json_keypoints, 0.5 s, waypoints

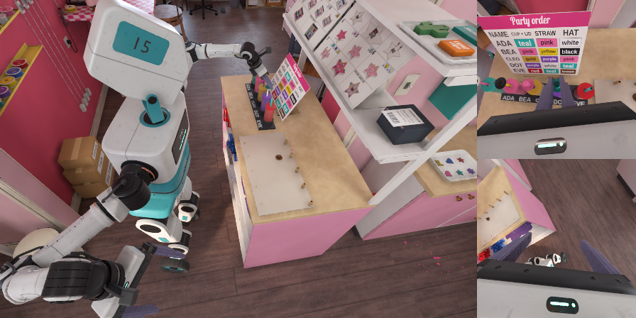R 211 -466 1191, 42 19 -89, -33 -88 -34, 128. L 483 573 1085, 52 25 -82, 43 -90 0, 16. Base. Camera 378 -573 1878, -2 61 -80, 100 9 4
{"right": {"points": [159.9, -488.4, 1297.8, 235.1, -400.9, 1216.8, 186.1, -530.9, 1165.9]}, "left": {"points": [421.2, 542.8, 1182.8, 490.9, 556.7, 1084.5, 475.3, 589.2, 1084.6]}, "base": [0.0, 0.0, 0.000]}

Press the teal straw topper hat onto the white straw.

{"right": {"points": [160.0, -488.5, 1297.8, 235.1, -400.9, 1216.7, 186.1, -531.0, 1165.9]}, "left": {"points": [420.5, 542.7, 1167.5, 489.4, 558.5, 1069.3, 476.2, 585.8, 1069.2]}, "base": [0.0, 0.1, 0.000]}
